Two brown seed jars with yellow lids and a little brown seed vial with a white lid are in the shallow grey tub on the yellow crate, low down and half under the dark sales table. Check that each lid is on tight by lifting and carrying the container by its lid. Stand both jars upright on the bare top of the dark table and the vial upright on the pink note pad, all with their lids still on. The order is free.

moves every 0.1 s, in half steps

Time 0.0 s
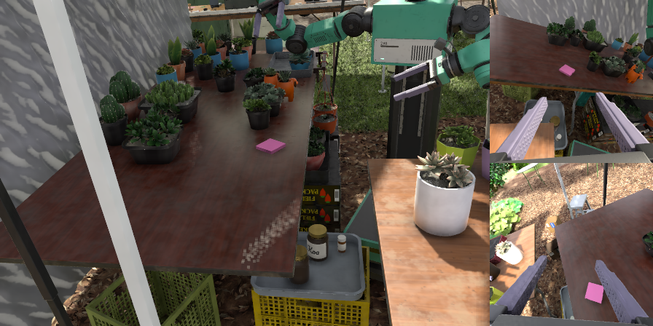C528 R510573614480556420419536546080e544599694 L599613560420544542527464589080e702620567

R502498501 L502498501
R503498500
R507498491498496503500
R512496474494490508500
R517494458490482513500
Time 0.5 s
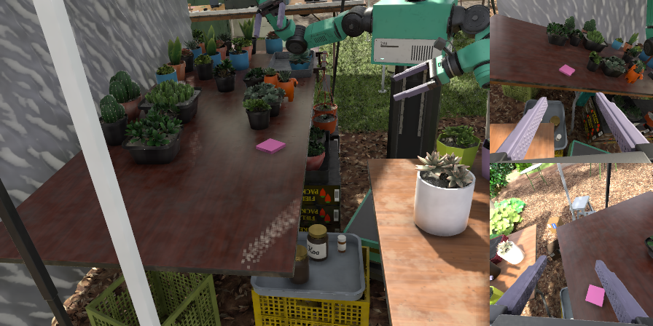C528 R511573611481554418416535542080e544599694 L599613560421544542527464589080e702620566

R525492441487476517500
R535492428481472521500
R544490420476470522500
R552486414470468522500e501512493
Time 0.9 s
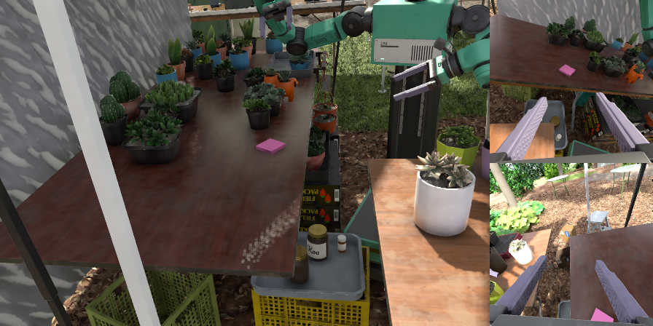C528 R516571599490544411407527524080e544601692 L599613560421544542527464589080e702620566

R560482410464468523500e501512493
R566482412459472521500e502516491
R564482418455476519500e501518488
R557482426453484515500e503522487
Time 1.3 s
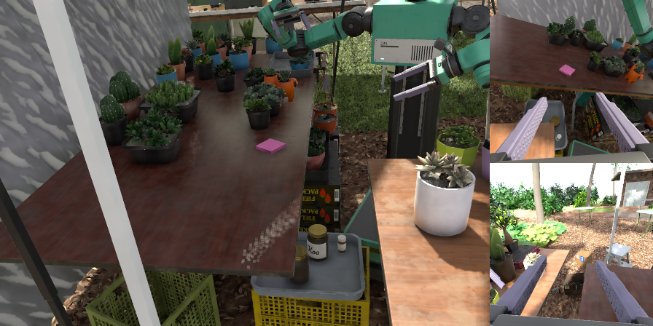C528 R530568577507515401401513495080e544603691 L599613560421544542527464589080e702620567

R549486434453494509500e504524488
R536496444456504504500e504524488
R518510453464516500500e505524486
R504526462474524495500e507522488
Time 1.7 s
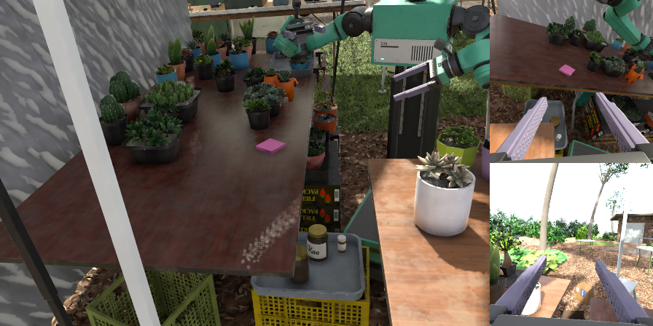C528 R537567566507488401401507492080e544607688 L599613560421544542527464589080e702620566

R493546470485530493500e506522489
R486568476496536492500e506520489
R481586485508538493500e505516491
R484598495518538493500e506514492
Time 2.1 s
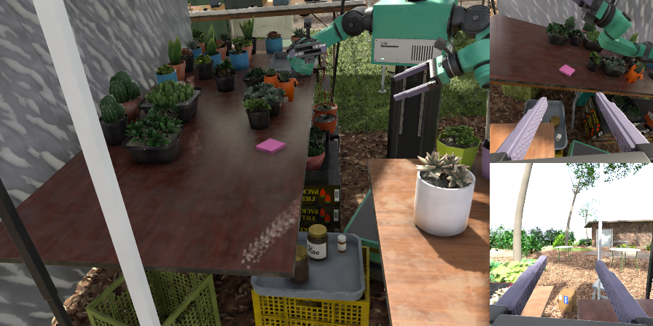C528 R534581559480482404402512518080e545611686 L599613560421544542527464589080e702620567

R488608503525536494500e505512494
R493610509531530496500e502508494
R498606516532526497500e501506496
R501594521532520497500e502506497
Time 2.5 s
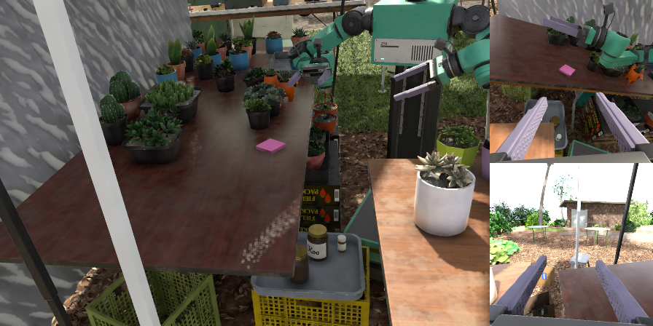C528 R532605560458502409410508542080e547614685 L599613560421544542527464589080e702620567

R506576522530516498500
R508560519524510498500
R505538514516506499500
R501518508508504499500
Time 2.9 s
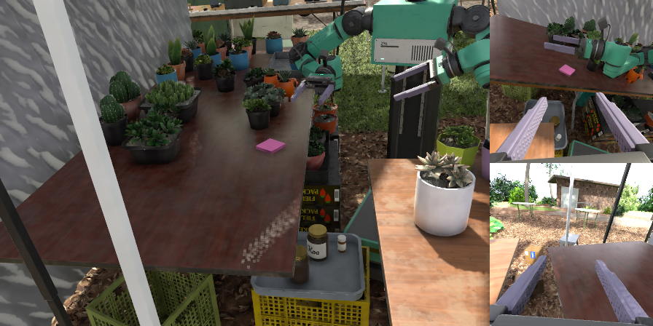C528 R533618563451517415413501550080e547614685 L600613560421544542527464589080e702620567

R502504504503502500500
hold
hold
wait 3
R500496503
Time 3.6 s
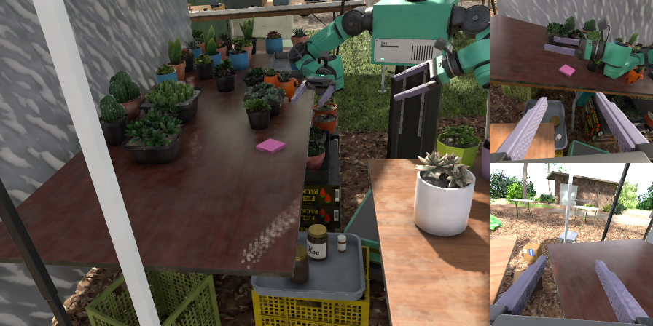C528 R533619564450519416414500551080e547615685 L599613560421544542527464589080e702620567

hold
hold
hold
Re507510501
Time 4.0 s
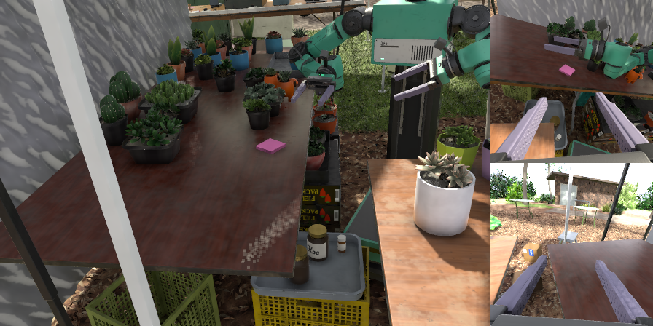C528 R533619564450519416414500551080e547614685 L599613560421544542527464589080e702620567

R503498502e523530500
Re538548499
Re548554497
Re550554494
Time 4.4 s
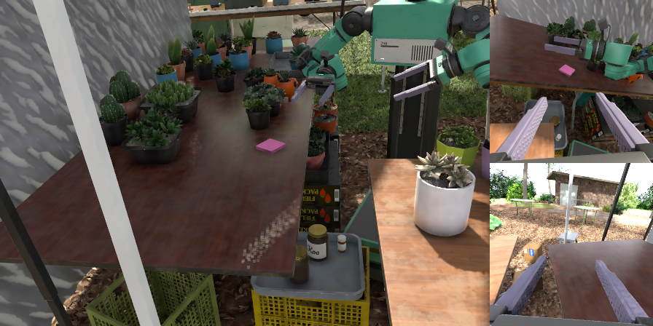C528 R534619564450519416414500551080e554623685 L600613560421544542527464589080e702620567

Re554552489
Re546540490
hold
hold
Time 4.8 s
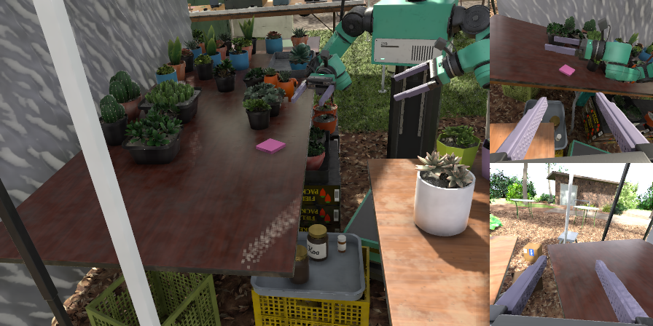C528 R534619564450519416414500551080e563630684 L600613560421544542527464589080e702620566

hold
R512536507512504494500 L513480510500496497500
R527574514523506487500e514510495 L526460515496494495500
R537594518528508484500e522516492 L534448521496492492500
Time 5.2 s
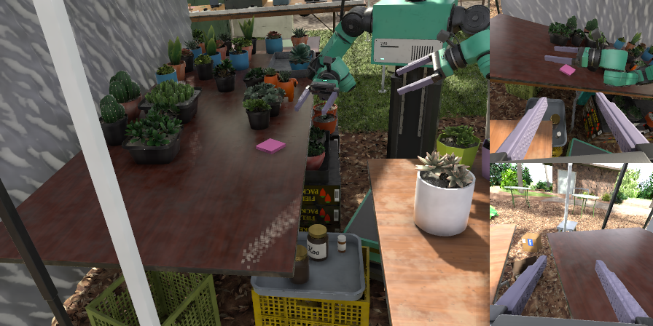C528 R537629566449531420416500554080e564631683 L603607562421547538523465591080e705618566

R541602519530510480500e523518487 L539440525497490490500
R539606518531510479500e522518482 L539436525496490489500
R539606518530508478500e523518480 L537436524495490491500
R538606519530508478500e526520480 L537438524496490492500
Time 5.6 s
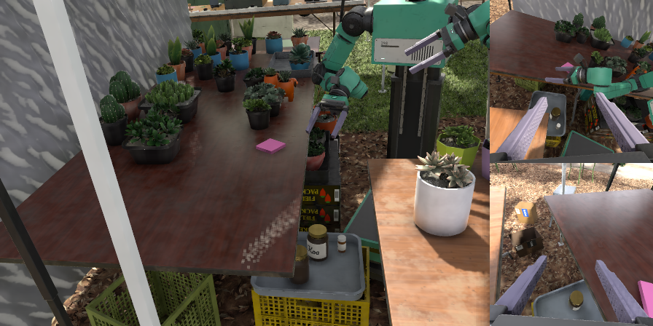C528 R545652569451555433419500559080e569635680 L611594567421554530513466593080e710610563

R540604521530510478500 L537440524497490490500
R541602519530510478500 L533448520496492492500
R541602519528510476500 L525460517498494493500
R537598518527508475500 L514476511
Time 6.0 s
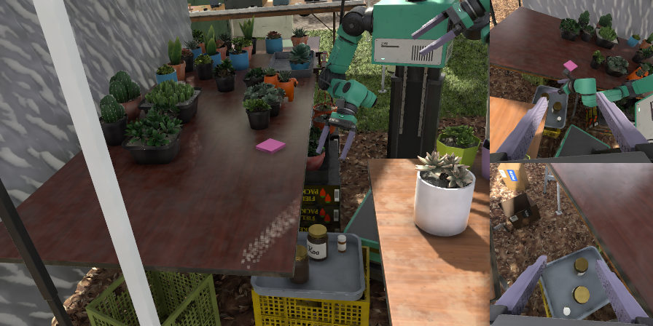C528 R554675573457576451424500565080e574639675 L617584570423559524505468595080e713601561

R532584517523506480500
R519548512514504488500
R508516506
hold
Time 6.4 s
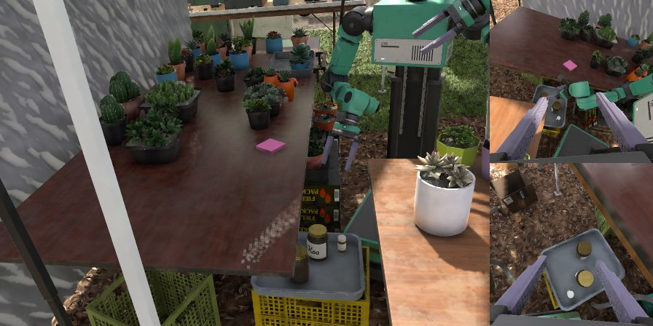C528 R558684575462583459426499567080e577640672 L618584570423559525505468594080e713601560

hold
hold
hold
R498498499 L500498503
hold
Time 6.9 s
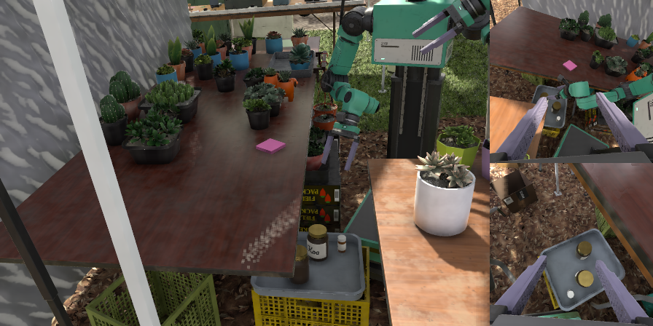C528 R557684574462583459426499567080e577640672 L618584570423559525506467594080e713601560

R499498502
L500498503
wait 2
R500502503e507504498 L500502503
R500512503e507514498 L500510503e500512500
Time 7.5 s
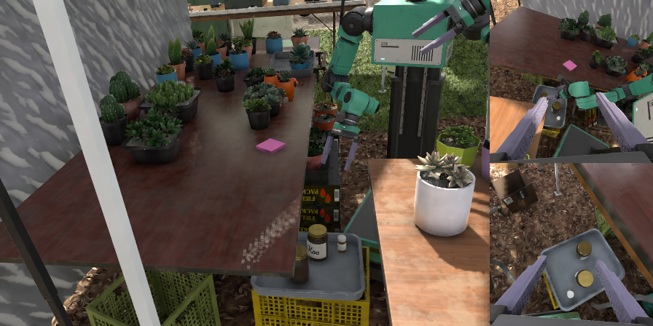C528 R557684575462583459426499567080e577641672 L618584571423559525506467594080e713601560

R500524500e504526498 L500522503e498524499
R500534500e500536497 L500534503e498538499
R500544500e498542499 L499546502e500546503
R500554503e500544500 L500554503e505550506
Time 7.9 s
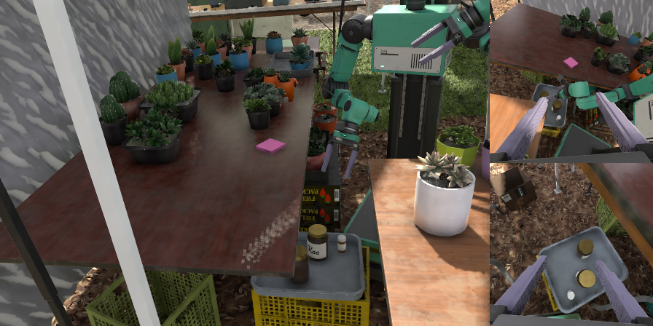C528 R557693574462583458426500567080e577648672 L617593570423559525505468594080e713608561

R500548503e500544500 L500548503e504546505
R500542503e500542500 L500542503e500544500
R499538502e500542497 L500538503e498542499
R499540502e501542498 L500540503e500542500
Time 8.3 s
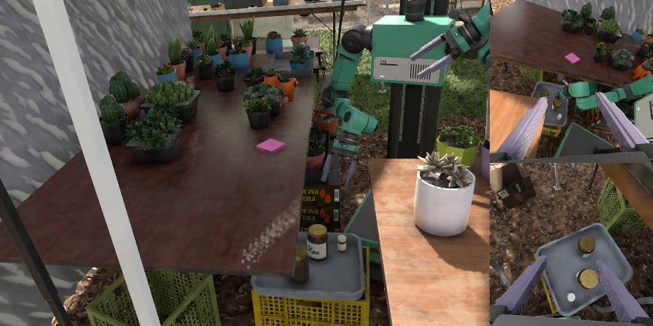C528 R557703575462583458426499567080e578657672 L617603571423559525506468594080e713618561

R502540501e501542498 L500540503e500542500
R502540501e498542499 L500540503e500542500
R500540503e498542499 L500540503e500542500
R499542502e500542500 L500542503e500542500
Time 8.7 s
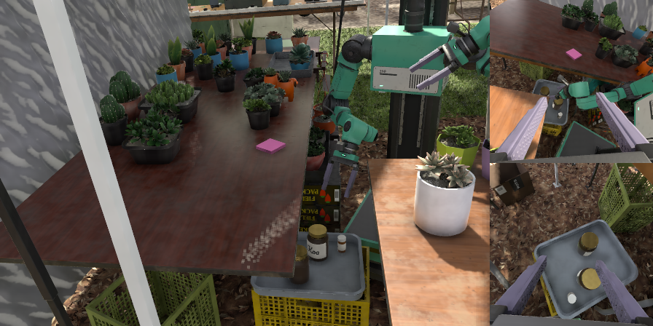C528 R557711575462583458426500567080e578666672 L617611571423559525506468594080e713627561

R499538502e501542498 L500538503e500542500
R500538500e500542497 L502538501e500542500
R502540501e498542499 L502540501e500542500
R500538503e498542499 L500540503e498540499
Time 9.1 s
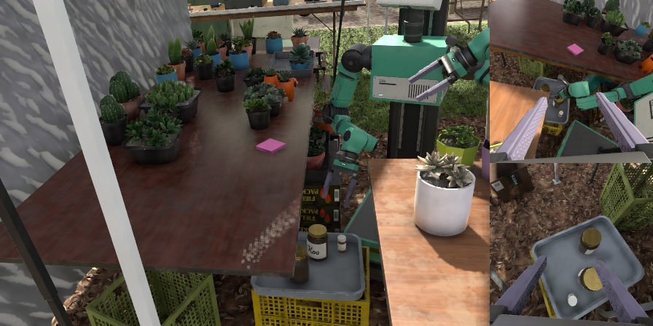C528 R557721575462583458426500567080e578675672 L618621571423559525506467594080e713636561

R500530503e498542499 L500530503e496536495
R499518502e500532497 L500518503e495524494
R500506500
hold
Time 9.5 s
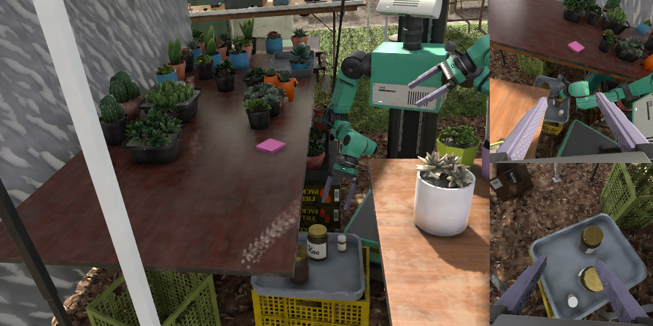C528 R557724574462583458426500567080e577681672 L618624571423559525505467594080e713641560

hold
L499500502
hold
R493506499
R472524496
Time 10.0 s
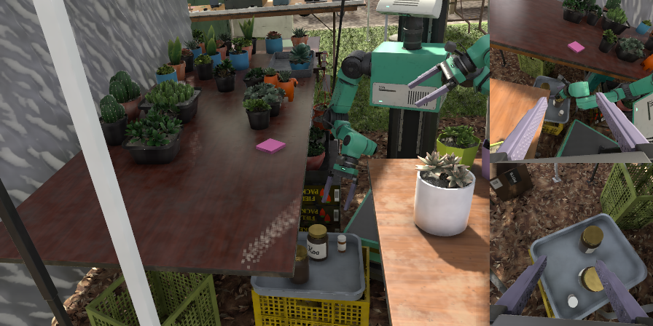C528 R557724574462583458426500567080e577681672 L617624571423559525506468594080e712641560

R453544492497502500500
R439556488
R431562487497502500500
R430564489498502503500
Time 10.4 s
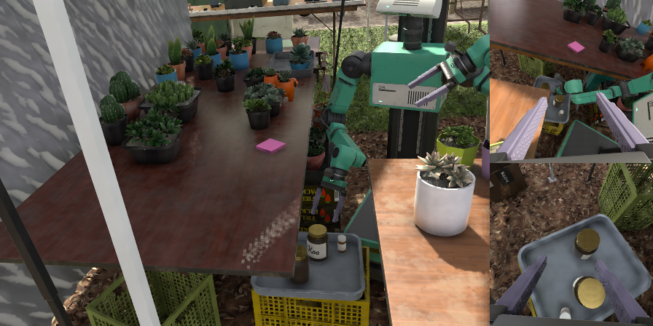C528 R545736572462582458427500568080e574680670 L617624571423559525505468594080e713641560

R430564489498502503500
R433562489496502502500
R437558490
R447548490499502502500
